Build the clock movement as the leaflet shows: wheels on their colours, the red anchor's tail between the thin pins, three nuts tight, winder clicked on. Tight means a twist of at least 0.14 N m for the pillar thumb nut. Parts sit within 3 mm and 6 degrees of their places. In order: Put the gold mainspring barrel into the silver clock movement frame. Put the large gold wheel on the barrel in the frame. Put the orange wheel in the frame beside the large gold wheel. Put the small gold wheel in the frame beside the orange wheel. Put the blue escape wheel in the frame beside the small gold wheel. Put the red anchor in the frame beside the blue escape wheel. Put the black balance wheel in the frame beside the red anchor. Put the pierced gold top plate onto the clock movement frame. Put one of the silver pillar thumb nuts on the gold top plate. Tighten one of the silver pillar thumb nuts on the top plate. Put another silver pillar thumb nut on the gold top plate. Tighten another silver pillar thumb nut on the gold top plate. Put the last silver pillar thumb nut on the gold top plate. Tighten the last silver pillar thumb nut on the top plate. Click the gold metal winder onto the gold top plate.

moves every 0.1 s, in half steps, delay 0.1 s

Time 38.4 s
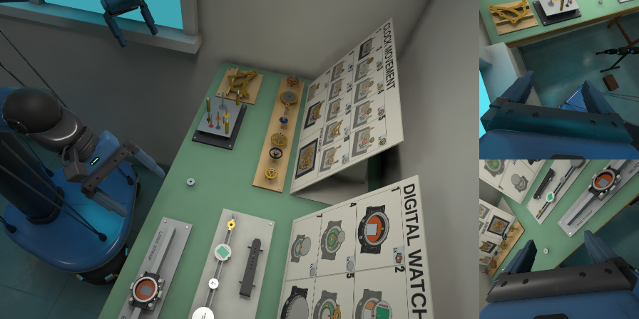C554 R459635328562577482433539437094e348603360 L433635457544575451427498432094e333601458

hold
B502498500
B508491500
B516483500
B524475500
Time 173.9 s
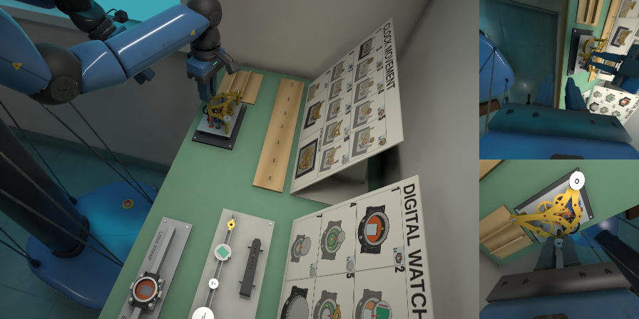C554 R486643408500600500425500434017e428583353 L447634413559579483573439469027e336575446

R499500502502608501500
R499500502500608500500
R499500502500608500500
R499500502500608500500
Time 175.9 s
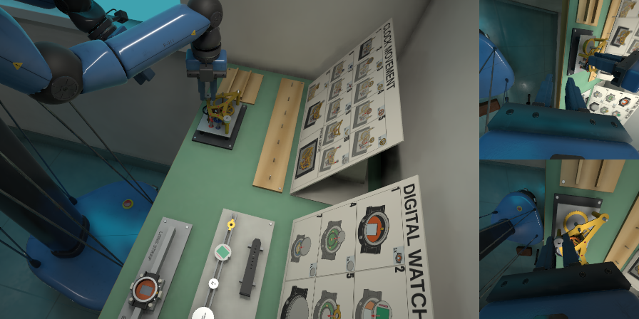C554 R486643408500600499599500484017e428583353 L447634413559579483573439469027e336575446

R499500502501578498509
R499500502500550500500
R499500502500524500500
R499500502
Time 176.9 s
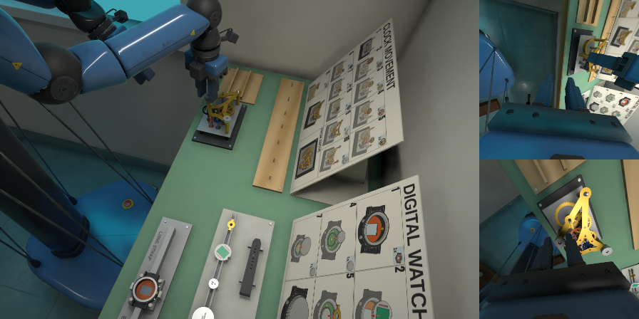C554 R486643408500600500586500449026e428583353 L447634413559579483573439469027e336575446

R500500500500410500500
R500500500500394500500
R500500500500392500500
R500498500500392500500
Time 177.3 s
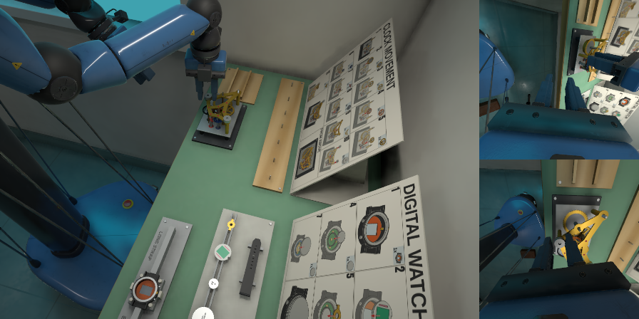C554 R486643408500600500599500517026e428583353 L447634413559579483573439469027e336575446

R500498500500392500500
R500500500500392500500
R500500500500392500500
R500500500500390500500
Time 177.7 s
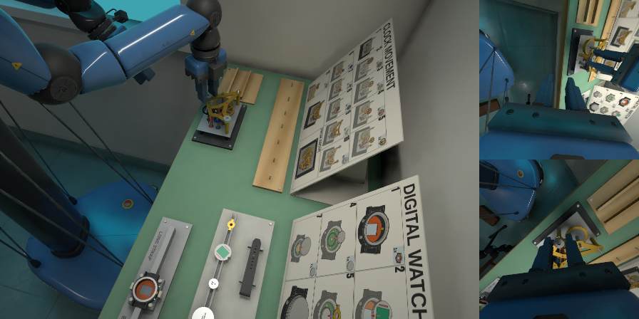C554 R486643408500600500555500584026e428583353 L447634413559579483573439469027e336575446

R500500500500392500500
R498500499499392502500
R498500499500392500500
R500498500500392500500
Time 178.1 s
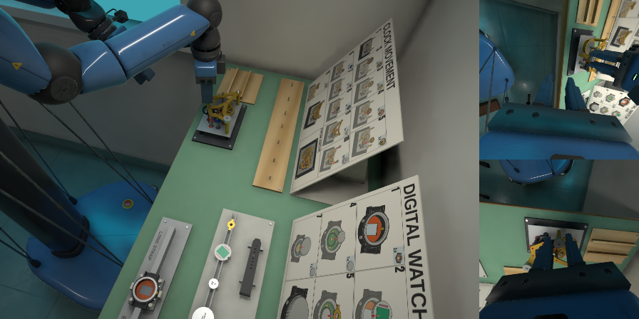C554 R486643408500600500475500597026e428583353 L447634413559579483573439469027e336575446

R500498500500392500500
R502500501500392500500
R500500500500392500500
R500500500500392500500
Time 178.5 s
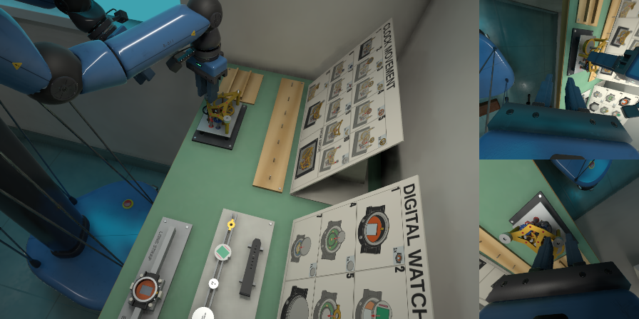C554 R486643408500600500408500538026e428583353 L447634413559579483573439469027e336575446

R500500500500392500500
R500498500500392500500
R500498500501392498500
R500500500501392498500
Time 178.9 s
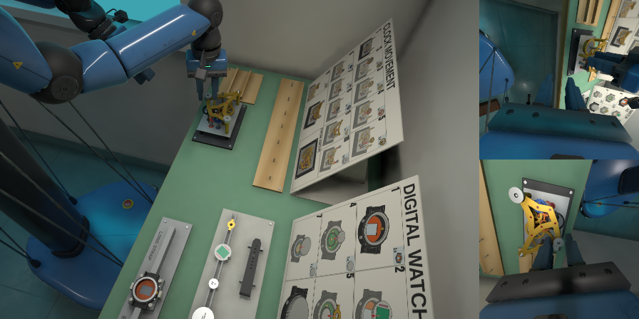C554 R486643408500600500405500468026e428583353 L447634413559579483573439469027e336575446

R498500499498392499500
R500500500498392499500
R500500500500392500500
R500500500500392500500
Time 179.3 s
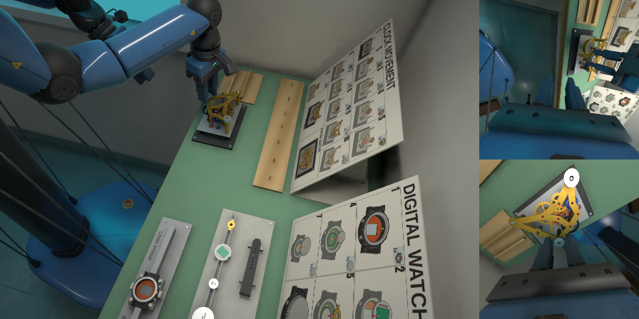C554 R486643408500600500459500409026e428583353 L447634413559579483573439469027e336575446

R500500500500396500474
R500500500500422500500
R500498500500452500500
R500498500500478500500
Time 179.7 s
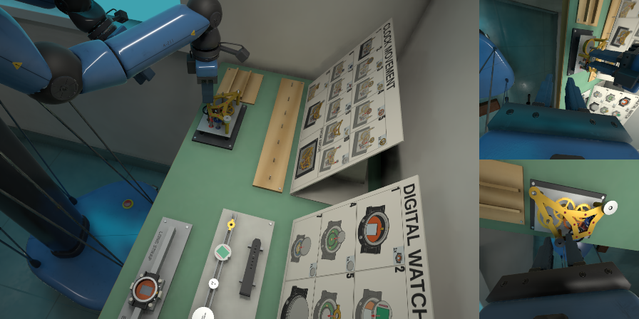C554 R486643408500600499519499402019e428583353 L447634413559579483573439469027e336575446

R500500500500492500500
hold
hold
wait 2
R499500502500546500500
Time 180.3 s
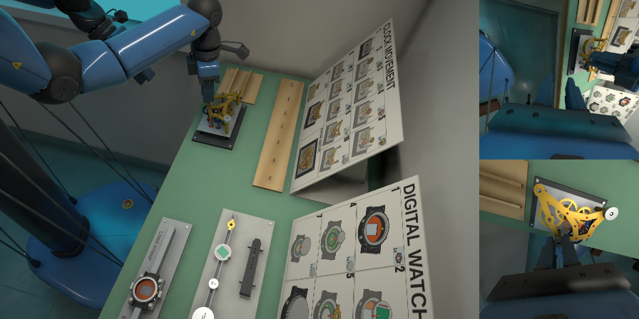C554 R486643408500600500521500402017e428583353 L447634413559579483573439469027e336575446

R499500502500592500500
R499500502501608498500
R499500502501610498500
R499500502502608501500
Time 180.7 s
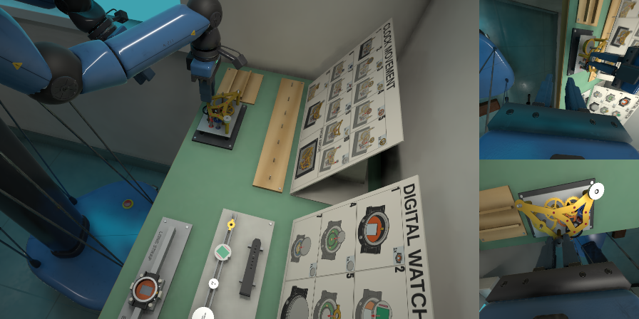C554 R486643408500600500457500409017e428583353 L447634413559579483573439469027e336575446

R499500502502608501500
R499500502500608500500
R499500502500608500500
R499500502500608500500
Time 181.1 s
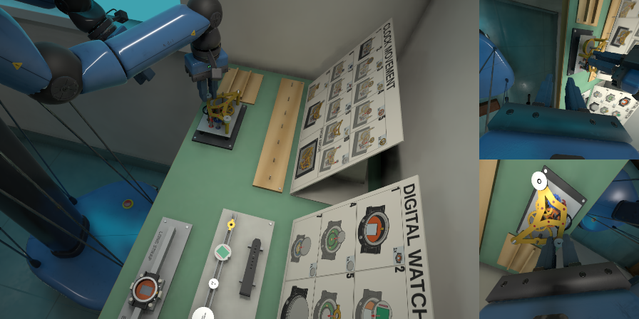C554 R486643408500600500402500480017e428583353 L447634413559579483573439469027e336575446

R499500502500608500500
R497500500500608500500
R497500500500608500500
R497500500500608500500
